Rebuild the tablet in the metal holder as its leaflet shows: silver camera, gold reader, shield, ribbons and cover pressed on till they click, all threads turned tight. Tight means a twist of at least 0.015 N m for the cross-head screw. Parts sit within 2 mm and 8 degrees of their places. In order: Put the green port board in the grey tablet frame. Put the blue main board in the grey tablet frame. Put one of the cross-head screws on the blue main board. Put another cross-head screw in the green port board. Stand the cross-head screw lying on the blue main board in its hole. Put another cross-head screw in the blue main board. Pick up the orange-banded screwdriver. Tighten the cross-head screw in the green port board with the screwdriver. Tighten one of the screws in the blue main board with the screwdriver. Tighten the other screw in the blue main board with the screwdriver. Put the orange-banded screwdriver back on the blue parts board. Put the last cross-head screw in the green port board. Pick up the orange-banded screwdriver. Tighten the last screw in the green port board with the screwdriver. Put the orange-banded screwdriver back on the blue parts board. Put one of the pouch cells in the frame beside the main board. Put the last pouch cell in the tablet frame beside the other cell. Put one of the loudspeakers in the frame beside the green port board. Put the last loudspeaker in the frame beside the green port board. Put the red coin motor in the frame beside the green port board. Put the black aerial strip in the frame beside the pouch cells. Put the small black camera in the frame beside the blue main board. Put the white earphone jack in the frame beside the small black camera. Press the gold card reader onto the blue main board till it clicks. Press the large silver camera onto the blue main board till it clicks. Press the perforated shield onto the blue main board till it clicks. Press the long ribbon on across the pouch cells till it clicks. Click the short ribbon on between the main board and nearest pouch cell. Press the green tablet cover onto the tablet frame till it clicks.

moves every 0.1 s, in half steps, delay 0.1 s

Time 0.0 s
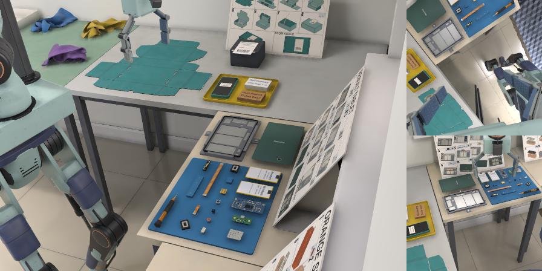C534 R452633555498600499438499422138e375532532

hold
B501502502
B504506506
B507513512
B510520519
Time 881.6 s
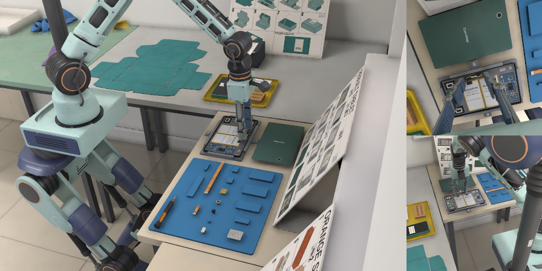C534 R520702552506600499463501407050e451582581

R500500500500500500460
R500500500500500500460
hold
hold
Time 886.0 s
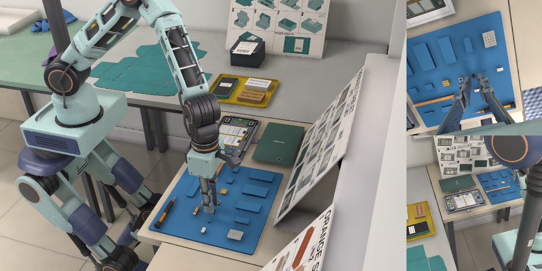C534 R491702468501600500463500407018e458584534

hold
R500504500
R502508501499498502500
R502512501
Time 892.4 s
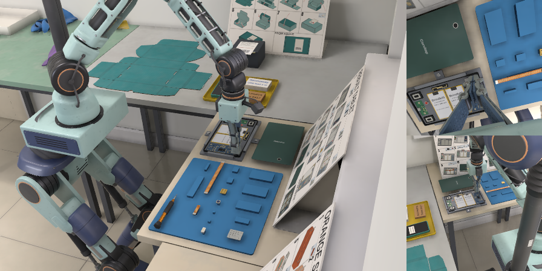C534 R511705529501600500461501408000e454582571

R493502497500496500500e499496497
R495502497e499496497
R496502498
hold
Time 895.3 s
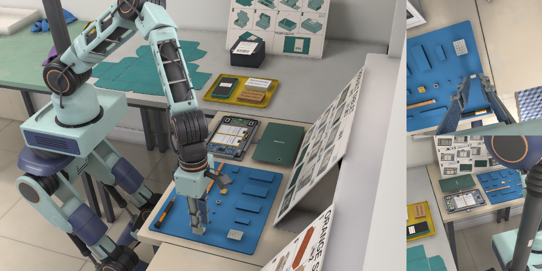C534 R485702451501600499463500407025e458589523

hold
R501504503
R501508503
R500510500
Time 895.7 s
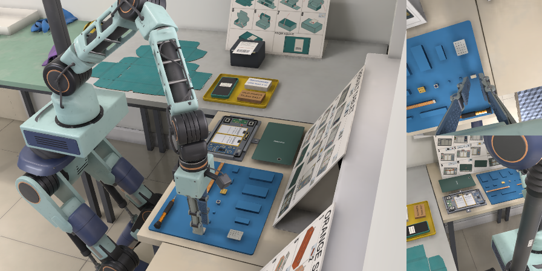C534 R485702451501600499463499407025e458589523

R500510500
R500506500
R500504500
hold
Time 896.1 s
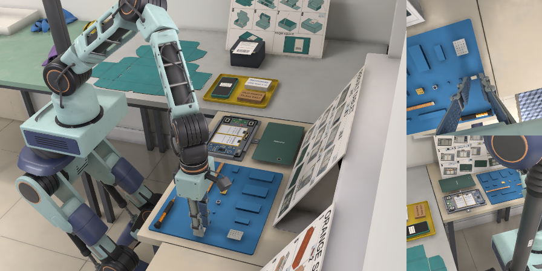C534 R485704451501600499463499407025e458590523

hold
R500500500500500500487
hold
hold
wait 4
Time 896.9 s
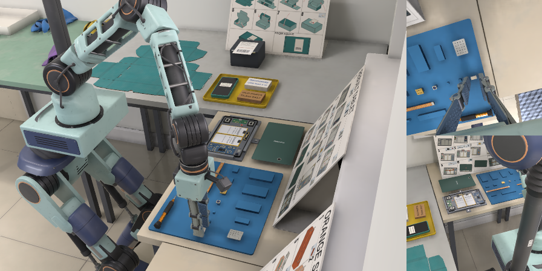C534 R485704451501600499463499407015e458590523

hold
R500498500
R501488503
R504480511
R511480532
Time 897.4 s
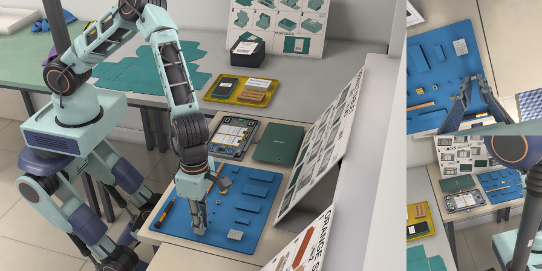C534 R485702451501600499463499407015e458588524

R518486555499500502500
R525488577
R531490591499500502500e502480570
R533494596500500504500
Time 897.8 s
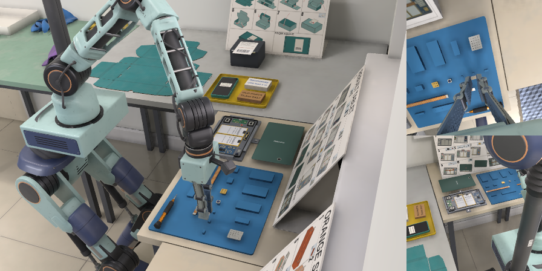C534 R489699465500600498463499407015e457583536

R535498602500500504500
R535498602
R533498601499500502500
R533500601500500504500e497498565
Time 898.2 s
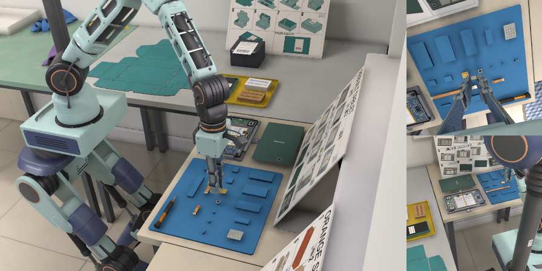C534 R497698487498600498463497407015e456580551

R535502602e498502564
R534504599501500503500e496504558
R533504601e495504556
R533506596501500503500
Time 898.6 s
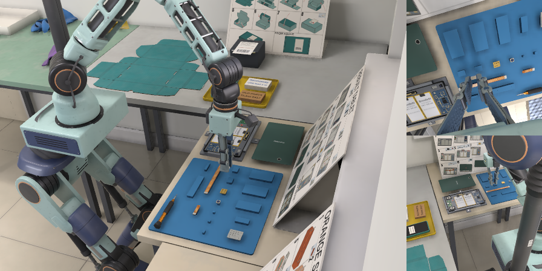C534 R505699510496600497463496407015e455581564

R533508592
R527510578499500502500
R520512563499498502500
R516512545
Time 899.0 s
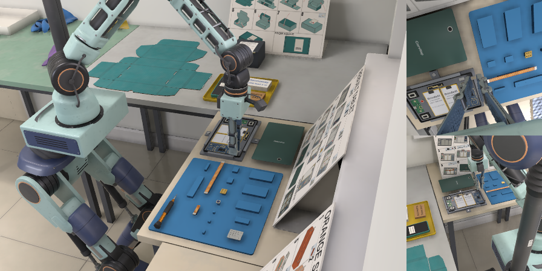C534 R511701528494600497463495407015e455583573

R509514527
R505510513
hold
hold
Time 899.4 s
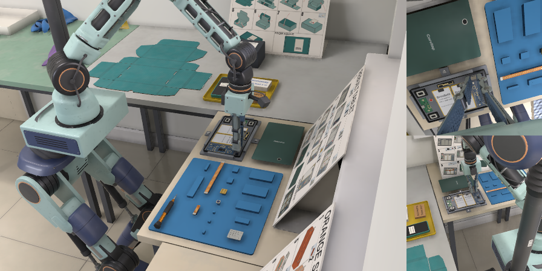C534 R513703534494600497464495407015e456584575

hold
hold
R500502500
R500506500
R501508498
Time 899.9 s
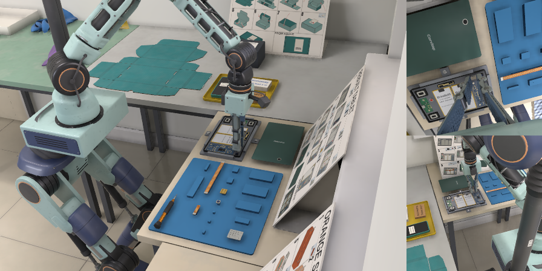C534 R513703534494600497464495407015e456585575

R501506498
hold
R500500500500500500505
R500500500
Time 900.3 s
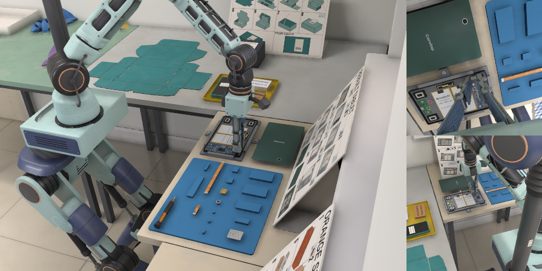C534 R513704533494600497464495407015e456585574

hold
hold
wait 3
R500496500
R500492500
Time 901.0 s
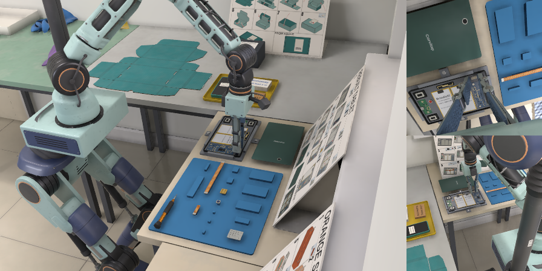C534 R513704533494600497464495407020e456585574

hold
R500496500
R500498500500500500480
hold
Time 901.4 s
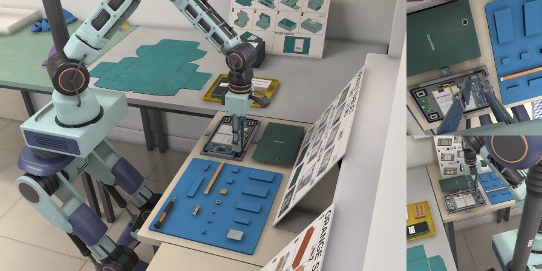C534 R513703533494600497464495407020e456584574

hold
hold
hold
hold
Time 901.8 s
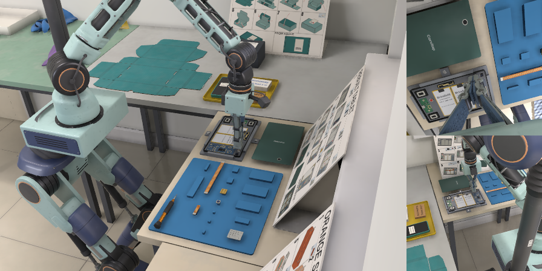C534 R513703533494600497464495407000e456584574

hold
R502504501503500493500
R502506501507502486500
R500506500
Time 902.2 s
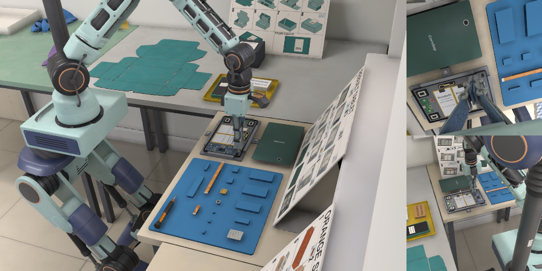C534 R514704533500600500463499407000e454582573

R499506502502500496500
R497506501
R492504498
R491504496e499502506
